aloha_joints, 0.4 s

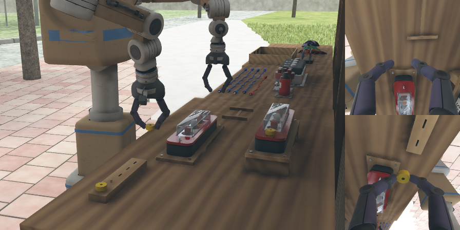R joints 91 66 -113 130 -59 -5 -34, 255 -292 125, -2 27 -96, -100 -5 1, 22, tips 0 -18 146, 0 20 146. L joints 94 23 -111 95 -70 1 -27, 393 200 129, 0 0 -100, 99 -15 0, 34, tips 0 26 146, 0 -25 147. Torso joints 640. Base. Camera 546 -1359 476, -20 94 -28, 98 21 0
[1.637, 0.404, -1.930, 1.659, -1.225, 0.025, -0.476, 0.27, 0.000, 0.026, 0.146, 0.000, -0.025, 0.147, 1.582, 1.160, -1.967, 2.274, -1.032, -0.094, -0.585, 0.17, 0.000, -0.018, 0.146, 0.000, 0.020, 0.146, 0.640, 0.000, 0.000, 0.000]

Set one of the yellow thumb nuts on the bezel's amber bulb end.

[1.639, 0.405, -1.929, 1.663, -1.227, 0.025, -0.474, 0.27, 0.000, 0.026, 0.145, 0.000, -0.025, 0.147, 1.563, 0.758, -1.926, 2.207, -1.001, -0.179, -0.197, 0.06, 0.000, -0.012, 0.144, 0.000, 0.011, 0.143, 0.639, 0.000, 0.000, 0.000]
